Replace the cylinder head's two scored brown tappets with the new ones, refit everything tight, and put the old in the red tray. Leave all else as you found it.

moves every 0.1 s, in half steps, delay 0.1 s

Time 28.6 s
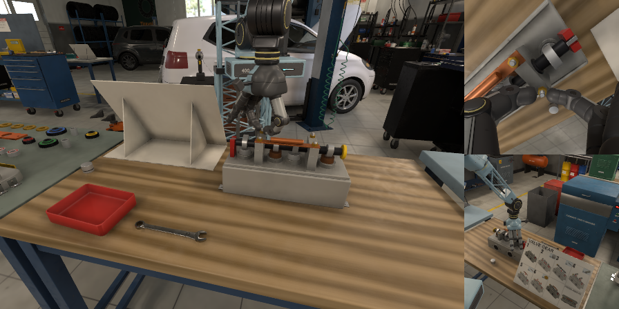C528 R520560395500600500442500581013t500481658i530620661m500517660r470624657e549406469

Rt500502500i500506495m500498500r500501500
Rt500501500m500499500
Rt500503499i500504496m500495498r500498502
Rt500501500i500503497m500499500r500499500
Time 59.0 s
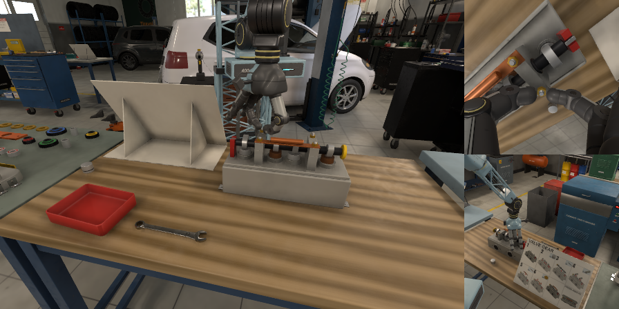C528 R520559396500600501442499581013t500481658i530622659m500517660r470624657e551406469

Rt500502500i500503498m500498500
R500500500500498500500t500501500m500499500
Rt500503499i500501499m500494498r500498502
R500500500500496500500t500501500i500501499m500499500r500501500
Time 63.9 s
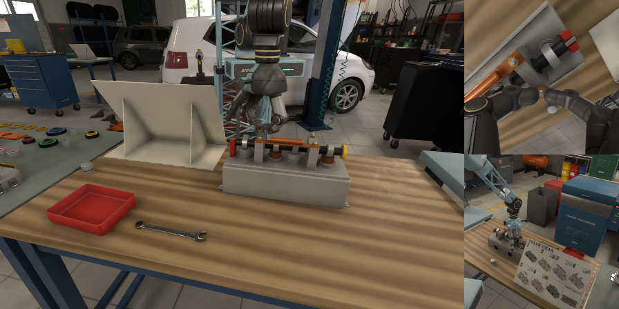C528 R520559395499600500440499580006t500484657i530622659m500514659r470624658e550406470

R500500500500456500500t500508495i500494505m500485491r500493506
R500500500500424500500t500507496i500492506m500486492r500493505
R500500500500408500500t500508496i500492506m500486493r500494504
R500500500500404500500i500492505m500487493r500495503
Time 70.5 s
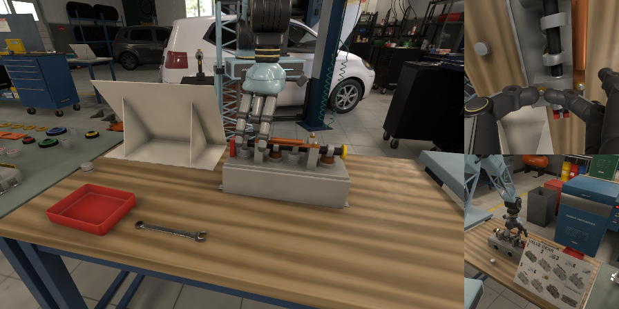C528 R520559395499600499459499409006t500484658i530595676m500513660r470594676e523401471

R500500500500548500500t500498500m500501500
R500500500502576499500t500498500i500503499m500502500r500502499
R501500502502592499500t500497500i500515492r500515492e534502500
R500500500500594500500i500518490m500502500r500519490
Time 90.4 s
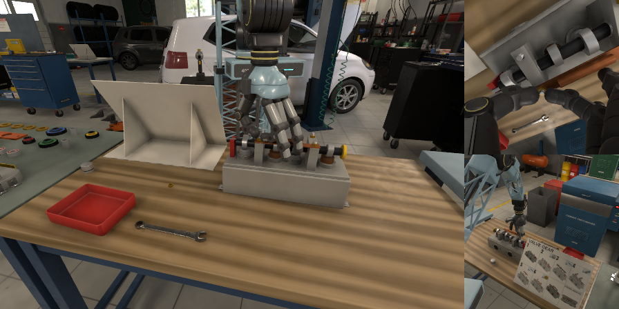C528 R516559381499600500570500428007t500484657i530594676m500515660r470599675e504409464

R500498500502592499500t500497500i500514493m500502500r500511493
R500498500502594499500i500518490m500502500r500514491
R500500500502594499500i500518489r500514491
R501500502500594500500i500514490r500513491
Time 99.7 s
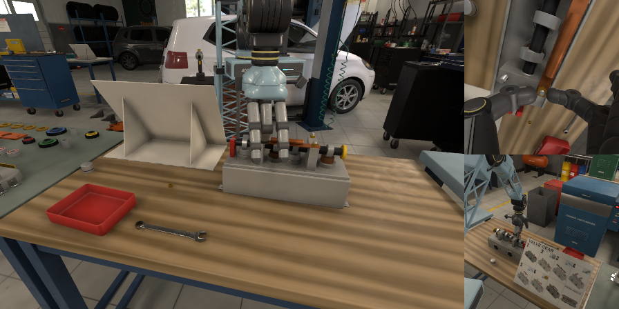C528 R516559381499600500501500400013t500481658i530610668m500517660r470614665e515408463

R502500499500594500500i500509493r500506495
R500500500500594500500i500505496r500505496
R497500500500594500500
R500500500500594500500
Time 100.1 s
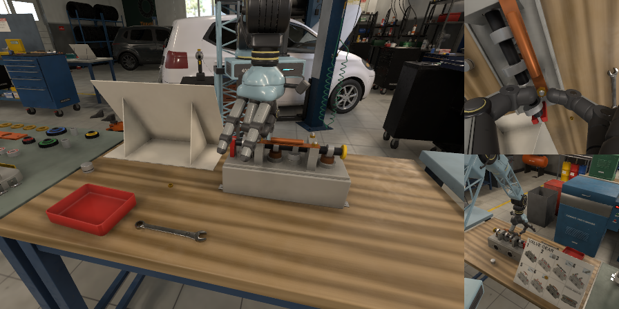C528 R516559381499600500437500422013t500481658i530623658m500517660r470623658e524408463

R503500500500588500500
R500500500500556500500
hold
R497500500500502500500
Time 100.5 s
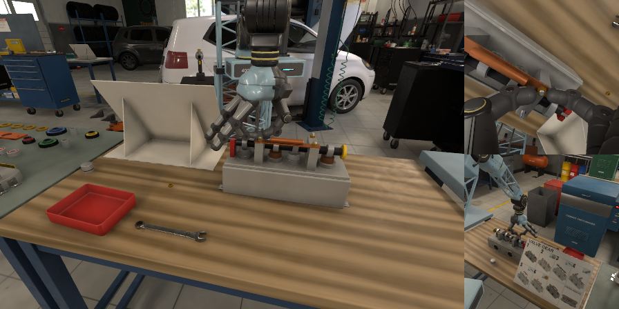C528 R517559381500600500406500467013t500481658i530624657m500517660r470625657e532409462

hold
Rt500502500m500498500
Rt500501500
R500500500500498500500t500503499i500498501m500495498r500498502
Rt500508496i500493505m500488493r500493506
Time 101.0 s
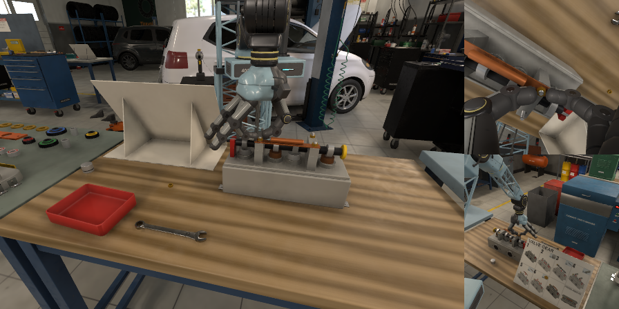C528 R516559381500600500405500470011t500482658i530624657m500516660r470625657e532409462

R500500500500498500500t500501500i500501499m500499500r500501500
R501500502500494500500m500500501r500502498
R500500500500484500500t500503499i500500501m500494498r500499500
R500500500500456500500t500506497i500494505m500489495r500492506
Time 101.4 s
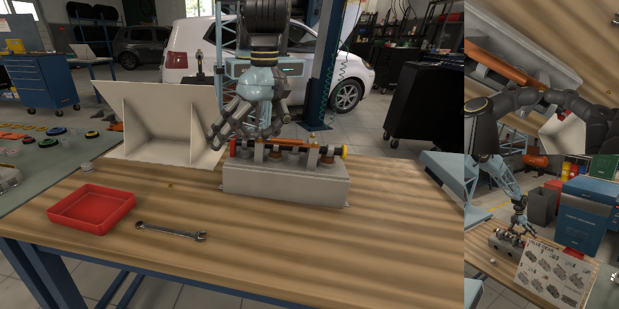C528 R516559381500600500405500468007t500484657i530623658m500514659r470623658e532409462

R500500500500424500500t500505497i500493506m500491495
R501500502498408501500t500507496i500492506m500489494r500493505
R501500502498406501500i500492506r500492505
R501500502500406500500t500506497i500492506m500489495r500492505
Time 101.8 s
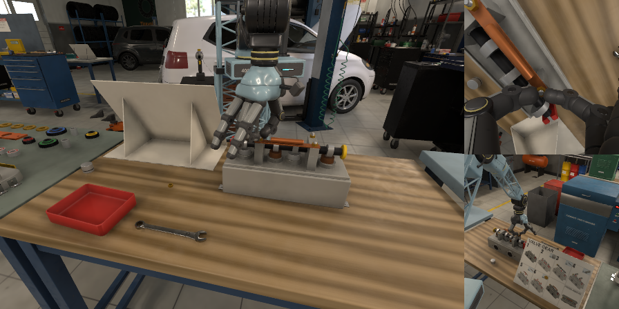C528 R516559381499600501424500435006t500484657i530618663m500513659r470616663e526408463

R501500502500404500500i500492505m500490495r500493505
R501500502500404500500i500492505r500494504
R501500502500406500500t500505498i500493504m500491496r500493504
R500500500500406500500i500493504m500492496r500492504
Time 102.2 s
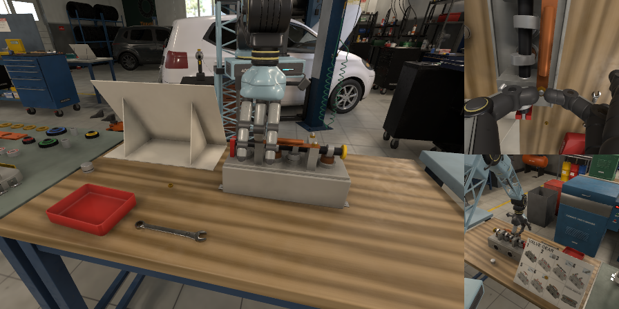C528 R516559381499600500490500400006t500484657i530606671m500513660r470607670e517407463

R498500501500406500500t500504498r500493504
R498500501500406500500i500496502m500493497r500495503
R498500501500412500500t500503498i500497501r500495503e449506502
R500500500500444500500m500494497
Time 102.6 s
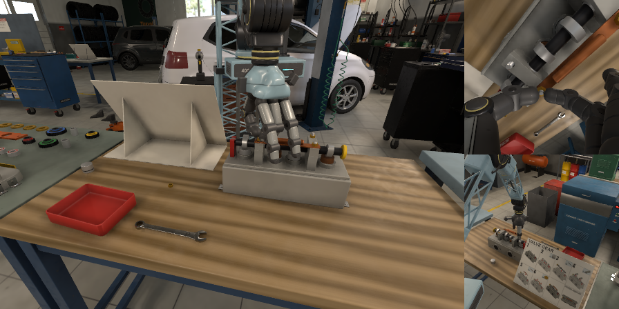C528 R516559381499600500555500416006t500484658i530600674m500513660r470598674e508408463

R500500500499478498500i500497501
Ri500497501
hold
Rt500502499i500499500m500496498
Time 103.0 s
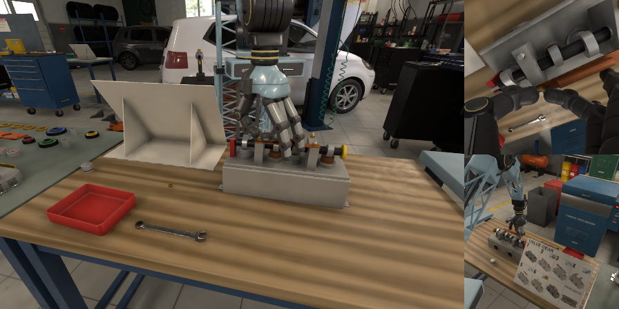C528 R516559381500600499574499433006t500484658i530596676m500513660r470595676e503409464

Rt500501499i500501500m500499499
R498500501500504500500t500499500m500501500
R498500501500508500500
R500500500500518500500t500498500m500501500
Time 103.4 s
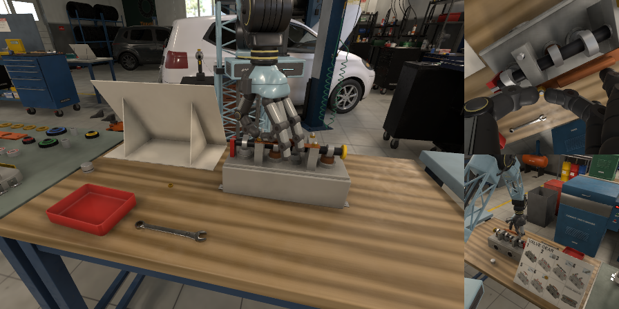C528 R516559381500600499573499432006t500484657i530596676m500514660r470595676e503409464

R500500500500546500500t500498500m500501500
R501500502500576500500t500497500m500502500
R501500502502592499500t500498500i500508496r500509496
R500500500502594499500m500502500
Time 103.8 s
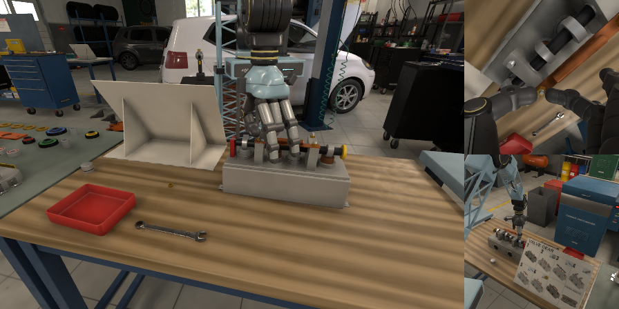C528 R516559381500600499542499409011t500482658i530597676m500516660r470595676e508408464

R499500498502594499500i500509495r500509495
R500500500500594500500i500514491r500514491
R501500502501594502500i500515490r500515490
R500500500501594502500i500514489r500515489
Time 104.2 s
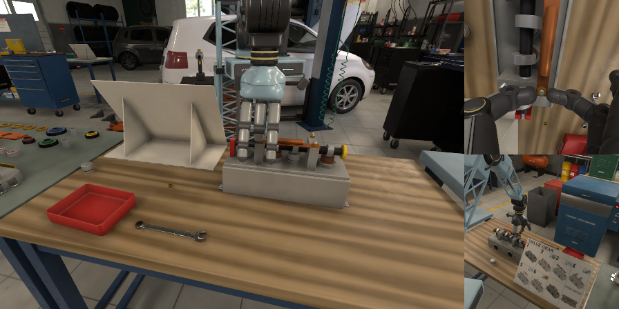C528 R516559381500600500475500403013t500481657i530611668m500517660r470610668e517407463

R500500500500594500500i500509492r500510492
R500500500500594500500i500506495
R500500500500594500500i500504497r500504497
R502500499500588500500
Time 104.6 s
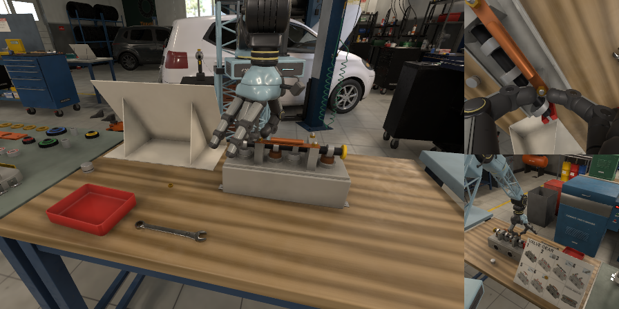C528 R516559381499600500425500434013t500481657i530622659m500517660r470622659e527408463

R500500500500556500500r500501499
hold
R497500500500502500500
hold
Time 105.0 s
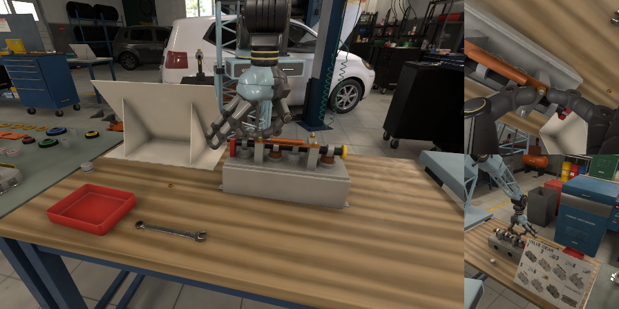C528 R516559381499600500405500470013t500481657i530624657m500517660r470624657e533409462

Rt500501500m500498500
Rm500499500
R500500500500498500500t500503499i500498501m500495498r500498502
Rt500501500i500501500m500499500r500501500
R500500500500498500500t500503501m500497501
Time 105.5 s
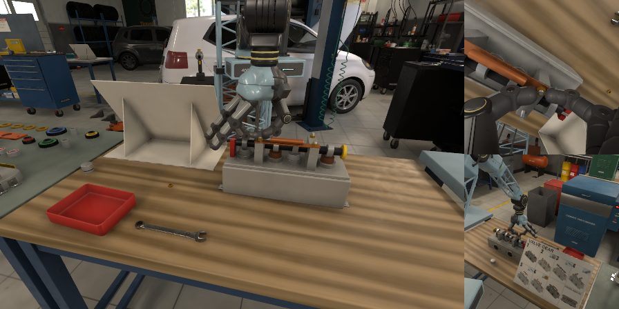C528 R516559381499600500405500469009t500482657i530623658m500514659r470624658e533409462

R500500500500494500500t500504498i500499501m500494497r500498501
R500500500500484500500t500500501i500501500m500499500r500499500
R500500500500456500500t500501499m500497499
R500500500500426500500t500502499i500495504m500495498r500501499
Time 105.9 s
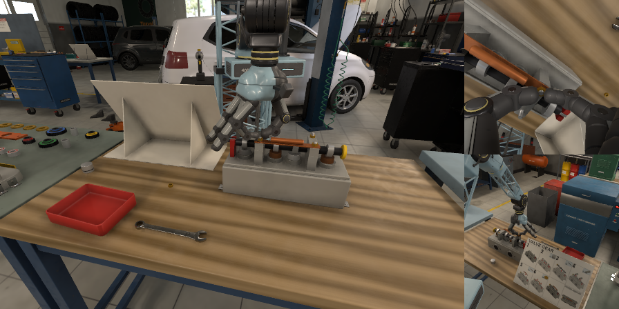C528 R516559381499600501406500465006t500484657i530624658m500513659r470620661e532408462

R500500500500408500500i500493506r500501500e450496503
R501500502500404500500t500503499i500493506r500499501
R501500502500404500500t500504498i500492506m500494497r500498502
R501500502500406500500i500492506m500493497r500495504
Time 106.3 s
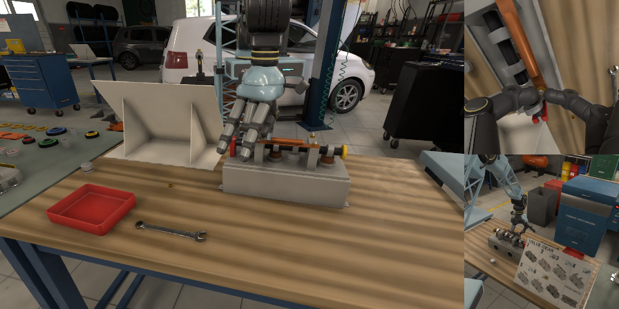C528 R516559381499600500450500414006t500484658i530618663m500513660r470619662e523408463

R501500502500406500500i500492506m500492496r500495504
R500500500500406500500t500504498i500492505m500491496r500494504
R500500500499406498500i500493504m500492496r500495504
R500500500499406498500i500495503r500496503
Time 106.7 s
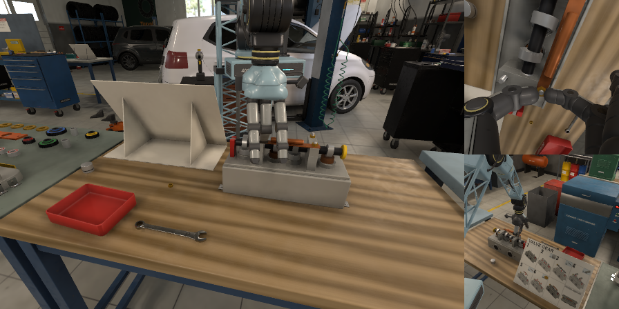C528 R516559381499600500515500401006t500484658i530607670m500513660r470611668e515408463

R500500503498406501500i500494503r500494503
R498500501498412501500i500494503m500493497r500497502
R500500500500442500500t500503498r500498501
Ri500495502m500494497r500496502
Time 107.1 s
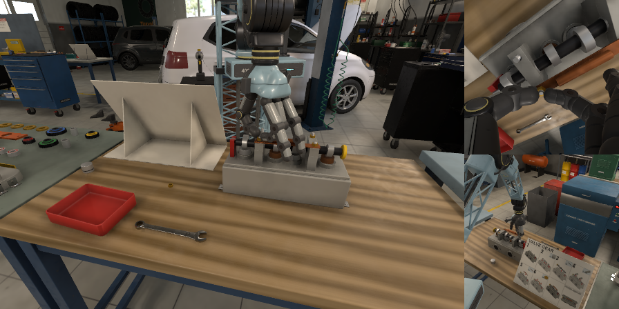C528 R516559381499600499571500430006t500484658i530600674m500513660r470607671e506408464

Ri500495502r500496502
Rr500496502
Rt500502499i500499501m500496498
Rt500501500i500501500m500499500r500501500
R498500501500502500500t500499500i500502499m500501500r500502499
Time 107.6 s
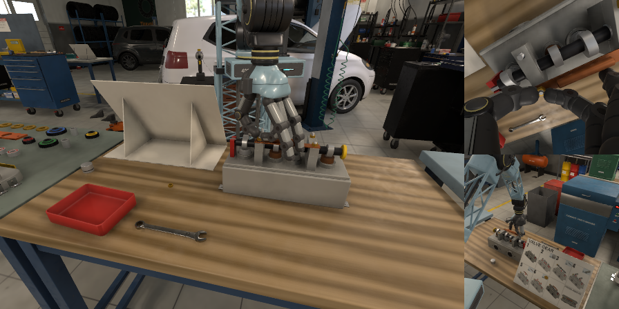C528 R516559381500600499574500433006t500484658i530595676m500513660r470602673e504409464

R498500501500508500500
R500500500500518500500t500498500m500501500
R500500500500546500500t500498500m500501500
R500500500500576500500t500498500i500504498m500503500r500503498
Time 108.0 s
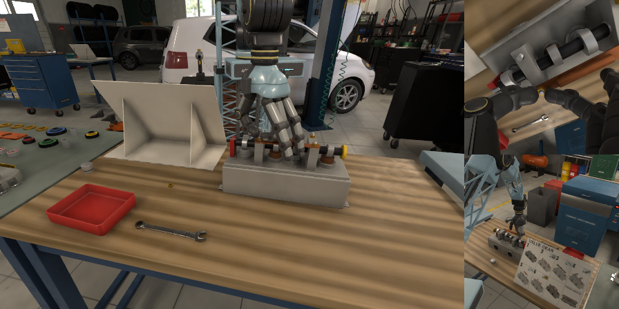C528 R516559381500600499570500428008t500483658i530597675m500514660r470604672e505408464

R501500502502592499500t500498500i500512493r500509494
R501500502502594499500i500513492r500510493
R500500500500594500500i500514491r500512491
R500500500500594500500i500512492r500511492
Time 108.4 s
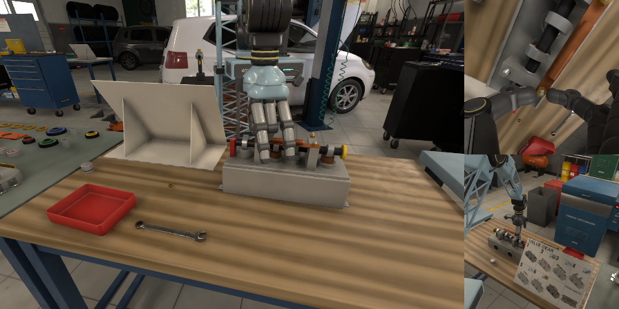C528 R516559381500600500526500403012t500481658i530604671m500516660r470609669e513408463

R500500500500594500500i500510493r500509493e537500497
R499500498500594500500i500508494r500506495
R500500500500594500500i500506495
R501500502502594499500i500504496r500504496
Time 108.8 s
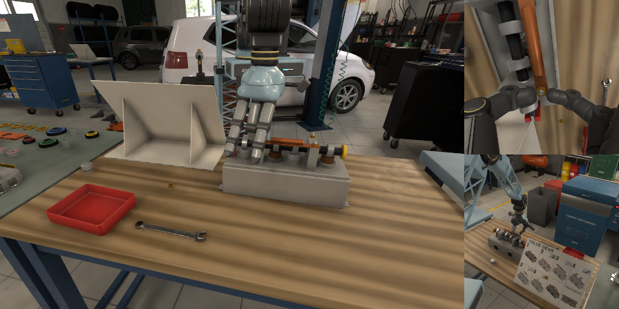C528 R516559381499600500452500412013t500481658i530620661m500517660r470622660e522407463

R500500500502594499500i500503498
R499500498500588500500
R500500500500556500500r500504496
hold
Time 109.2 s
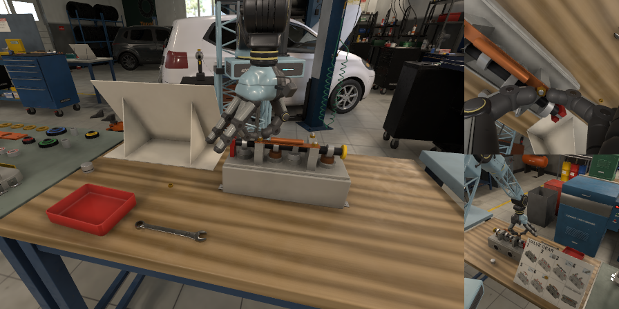C528 R516559381500600501411500454013t500481658i530625656m500517660r470622660e530408462

R497500500500502500500
hold
Rt500502500m500498500r500503497
Rm500499500
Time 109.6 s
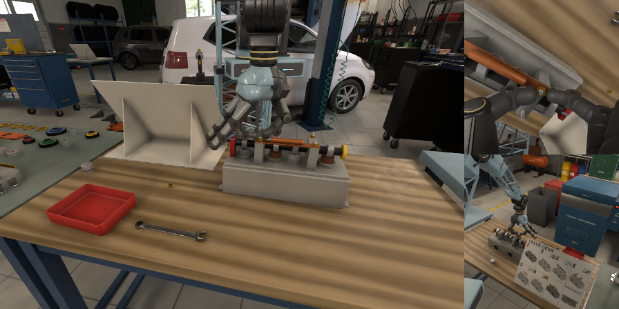C528 R516559381500600501405500470013t500481658i530624657m500517660r470622660e532408462

R500500500t500503499i500499501m500495498r500502498
R500500500500498500500t500501500i500500499m500499500r500503497
hold
R500500500500494500500t500502499i500499500m500497499r500502498
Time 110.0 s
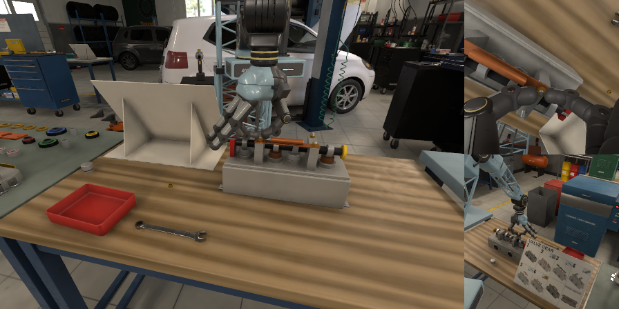C528 R516559381500600501405500470008t500483657i530624658m500514659r470621661e532409462

R500500500500484500500t500503499i500500499m500495498r500501499
R500500500500454500500i500500499r500499500
R501500502498424501500i500501499
R501500502498408501500t500503499m500495498r500501499
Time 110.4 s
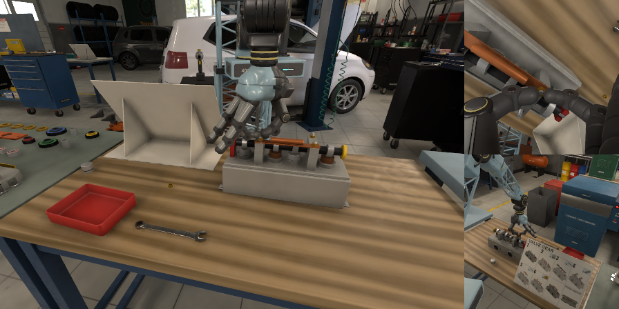C528 R516559381500600501410500456006t500484657i530616664m500513659r470618663e530408462

R501500502498406501500i500502498r500502498
R500500500500406500500t500504498i500501499m500493497r500502499
R500500500500406500500i500501499r500501499
R500500500500406500500t500505497i500501499m500491496r500500499
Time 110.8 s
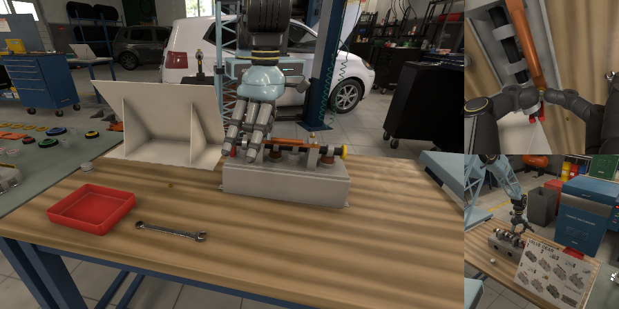C528 R516559381499600500457499410006t500484658i530613667m500513659r470613667e521407463

R500500500500406500500i500500499r500497502
R500500500500406500500t500506497i500499500r500492505
R500500500498406501500t500505497r500492505
R498500501498404501500i500502499m500492496r500492505
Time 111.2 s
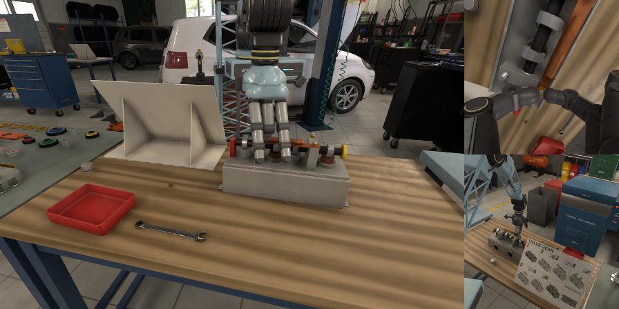C528 R516559381499600500523500403006t500484658i530607671m500513660r470611668e512408463

R498500501500410500500i500503498r500492505
R498500501500444500500t500504498m500493497r500493504
R500500500500480500500
R500500500500498500500m500494497
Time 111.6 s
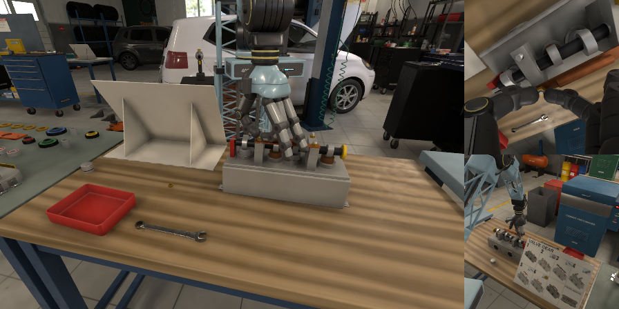C528 R516559381499600499572500430006t500484658i530606672m500513660r470602673e505408464

Rr500498501
Rt500503499i500502498m500496498
Rt500501499i500501499m500498499r500499500
R498500501500502500500t500499500i500501500m500501500r500501500
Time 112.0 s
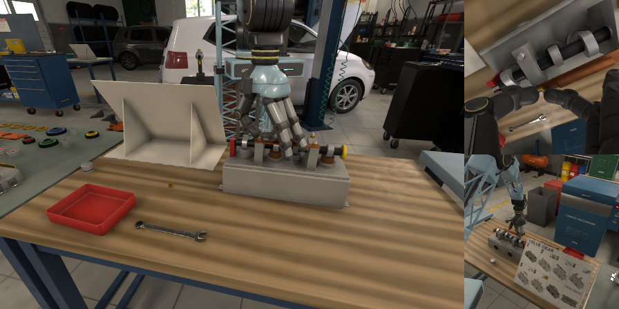C528 R516559381499600499574500433006t500484658i530604673m500513660r470598675e505408464

R498500501500508500500
R500500500500518500500t500498500m500501500
R500500500502546499500t500498500m500501500
R500500500502576499500t500497500m500503500r500501499
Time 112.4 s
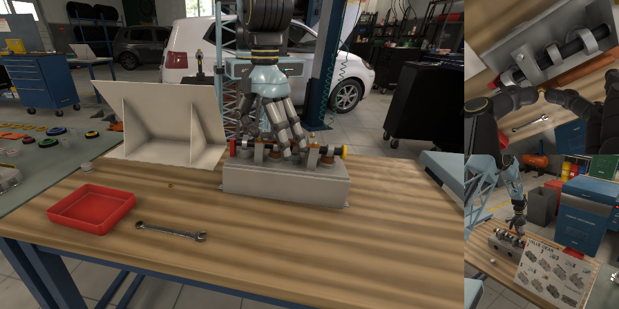C528 R516559381499600499570500428007t500483658i530604673m500514660r470600675e505408464

R500500500500592500500t500498500i500503498r500504497e538496499
R500500500500594500500m500502500
R500500500500594500500i500511493r500513492
R500500500500594500500i500513490r500516489
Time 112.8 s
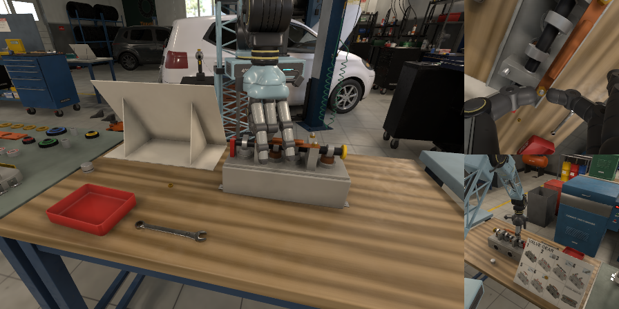C528 R516559381499600500518500402013t500481658i530606671m500517660r470602673e513408463

R502500499500594500500i500512491r500516489
R500500500502594499500i500510492r500512491
R500500500502594499500r500507494
R500500500500594500500i500503497r500503497
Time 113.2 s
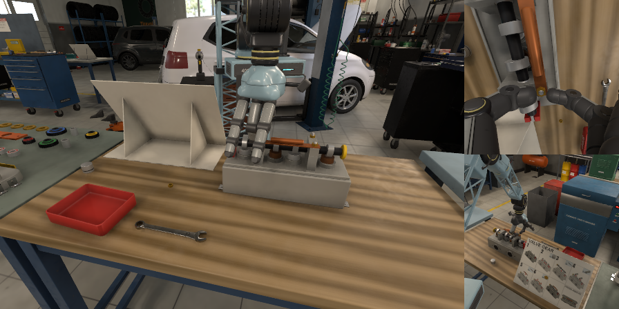C528 R516559381499600500452500412013t500481658i530621660m500517660r470621660e522408463

R500500500500594500500r500502498
R500500500500588500500i500502498r500505496
R500500500500556500500i500505496
R500500500501522502500r500503497
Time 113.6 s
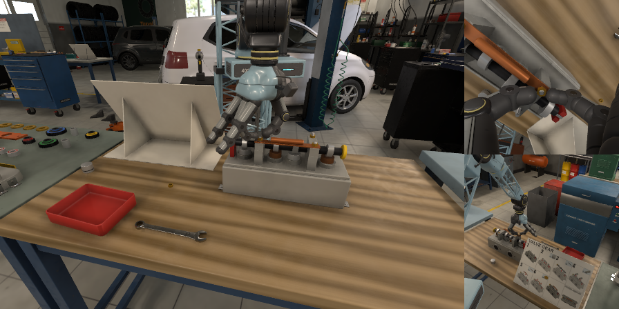C528 R516559381500600501408500461013t500481658i530621660m500517660r470622659e531408462

Ri500502498
hold
Rt500502500m500498500
Rt500501500
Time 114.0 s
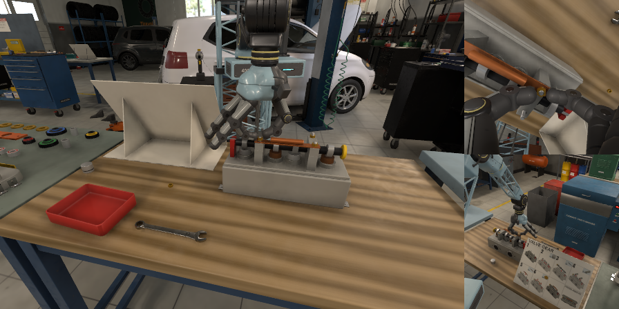C528 R516559381499600501405500470013t500481658i530625657m500517660r470625657e532409462

R500500500500498500500t500503499i500498502m500495498r500498502
Rt500501500i500500499m500499500r500500501
R500500500500498500500i500500499
R500500500500494500500t500502499i500498501m500496498r500498501
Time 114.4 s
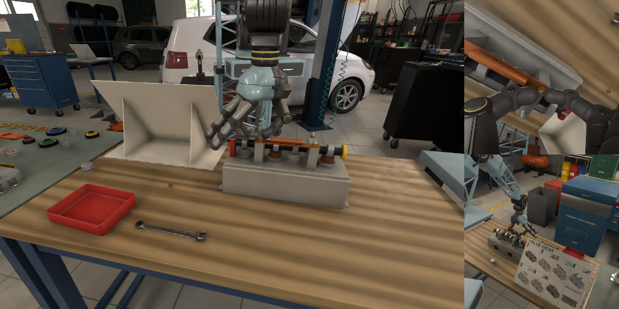C528 R516559381499600501405500469008t500483657i530623658m500514659r470625657e532409462

R500500500500484500500i500497503m500496498r500497503
R500500500500456500500t500502499i500498502m500496498r500498502
R501500502500424500500t500502499i500497503
R501500502499408498500i500494505m500495498r500499501
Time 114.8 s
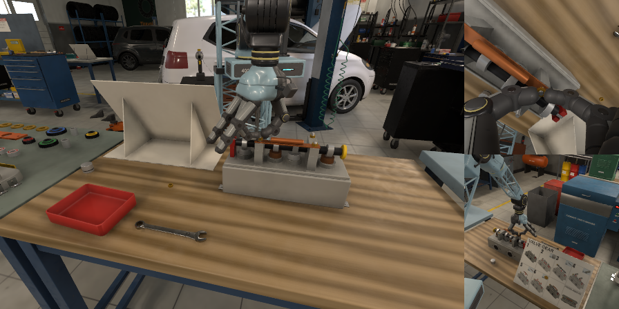C528 R516559381499600501414500450007t500484657i530621659m500513659r470620661e530409462

R500500500497404500500t500503499i500494505m500494498r500497502
R500498500498404501500i500492506r500496503
R501498502500406500500t500504498i500492506m500493497r500497502
R500500503500406500500t500505498i500492505m500491496r500494504
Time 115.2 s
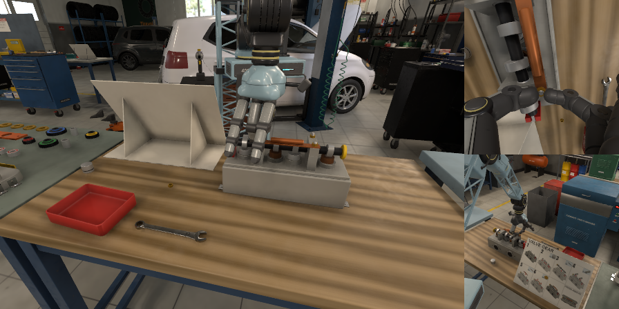C528 R516559381499600500465499406006t500484657i530614666m500513659r470617664e522407463

R498500501500406500500t500505497i500493504r500493505
R498500501500406500500t500506497i500494504m500490495r500492505
R498500501500406500500i500492505r500492505
R498500501500406500500t500505497i500492504m500491495r500492505e444506503
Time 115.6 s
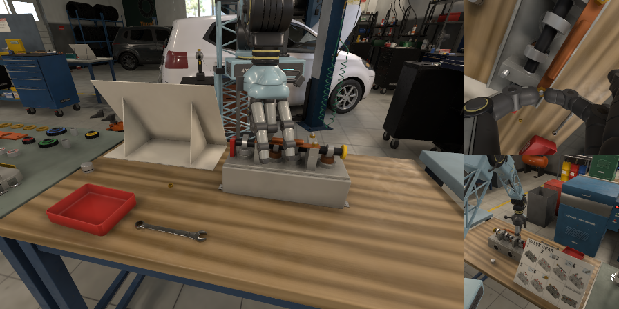C528 R517559381499600500532500405006t500484657i530605671m500513660r470608669e513408463

R498500501500412500500t500504498i500495502m500492496r500492505
R497500500500444500500i500496502r500493503
R497500500499478498500i500496502r500496502
Rm500493496r500497501
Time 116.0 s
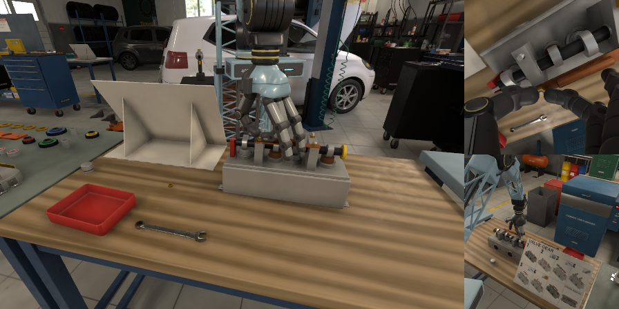C528 R517559381499600499574500433006t500484658i530598675m500513660r470599675e504409464

Rt500503498m500493497r500496502
Rt500502499m500495498r500497501
Rt500501499i500501500m500498499r500501500
R499500498500504500500t500499500m500501500r500503499
R500500500500508500500
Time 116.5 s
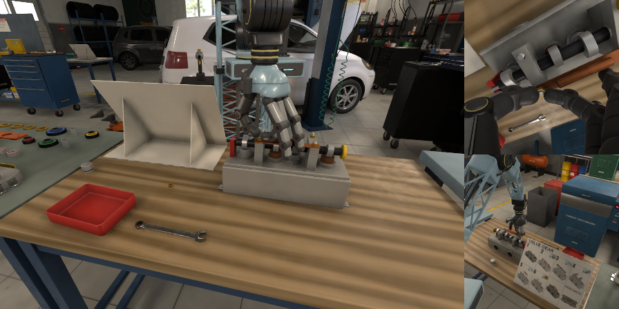C528 R517559381500600499574499433006t500484658i530595676m500513660r470596676e503409464

R500500500500518500500t500498500m500501500
R500500500500548500500t500498500m500502500
R500500500502576499500t500497500m500503500
R501502502502592499500t500498500i500502499r500502499
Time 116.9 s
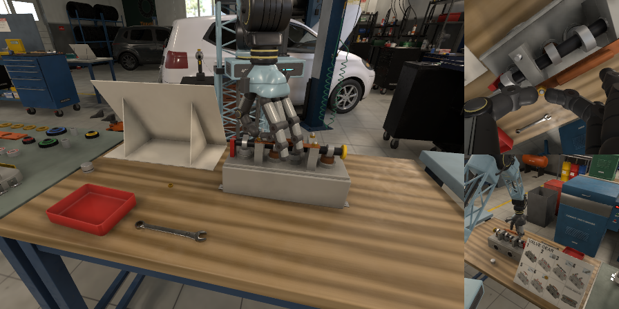C528 R516559381500600499562499422009t500483658i530596676m500515660r470599675e505408464

R501500502502594499500i500514492r500513492
R500500500501594502500i500521487r500519488
R500498500501594502500i500520487r500519487
R500500500500594500500i500514490r500513490
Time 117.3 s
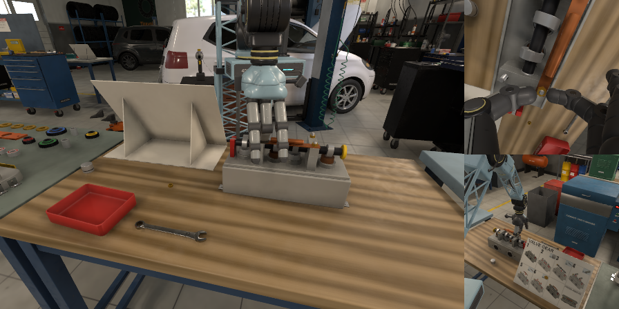C528 R516559381500600500501500400013t500481657i530608669m500517660r470610668e515408463

R500500500500594500500i500508493r500508494
R500500500500594500500i500504496
R502500499500594500500i500504496r500502498
R500500500500594500500i500503497
